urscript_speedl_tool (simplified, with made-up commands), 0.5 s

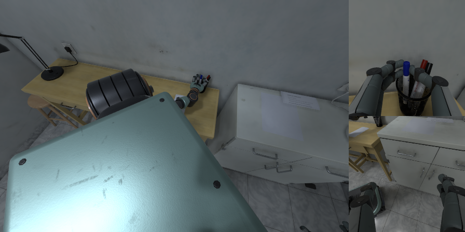R 548 594 -131, -3 61 79, 100 -4 6, 126, tips 0 -75 146, 12 74 147, -12 74 147. L 188 618 672, 39 10 92, 92 2 -39, 7, tips 0 12 144, 12 -13 146, -12 -13 146. Camera 741, 0 86 50, 100 0 0

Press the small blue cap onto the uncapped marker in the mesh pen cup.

right: speedl(in_tool([0.000, 0.000, 0.000, 0.00, 0.00, 0.00]), a=5)
right: rq_move(0)
right: set_thumb([0.000, 0.000, 0.000])
right: set_index([0.000, 0.000, 0.000])
right: set_middle([0.000, 0.000, 0.000])
left: speedl(in_tool([0.000, 0.000, 0.000, 0.00, 0.00, 0.00]), a=5)
left: rq_move(224)
left: set_thumb([0.000, 0.068, 0.035])
left: set_index([0.000, -0.056, 0.025])
left: set_middle([0.000, -0.057, 0.023])
